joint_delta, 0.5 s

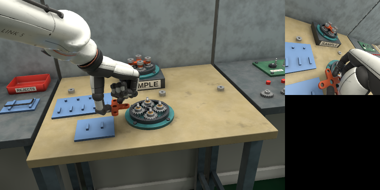R joints 19 -2 118 -33 35 27, 571 -202 909, 1 -1 -100, 79 -62 2, 17, tips 24 38 155, 24 92 157, 9 62 91, -14 58 81, -31 59 74. Torso joints 363. Base. Camera -70 -291 1289, 88 1 -47, -2 -100 -6

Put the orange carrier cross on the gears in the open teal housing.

R591598380599489349486t501510496i502492497m500502498r499503498l500500499
